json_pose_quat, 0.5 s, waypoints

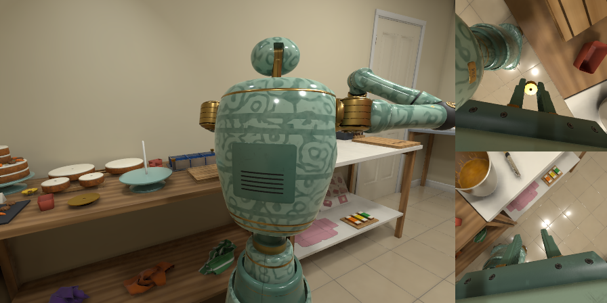R 409 -294 1110, 40 2 -91, 25 -96 9, 40. L 310 32 958, -1 0 -100, 100 0 -1, 23. Base. Camera -697 -114 1222, 91 35 -22, 35 -93 -3
{"right": {"position": [0.409, -0.294, 1.110], "rotation": [0.020, 0.969, 0.132, 0.206], "gripper": 0.040}, "left": {"position": [0.310, 0.032, 0.958], "rotation": [0.002, -0.708, -0.706, 0.004], "gripper": 0.023}, "base": [0.000, 0.000, 0.000]}

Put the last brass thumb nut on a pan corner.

{"left": {"position": [0.313, 0.108, 0.958], "rotation": [0.005, -0.383, -0.924, 0.004], "gripper": 0.000}}
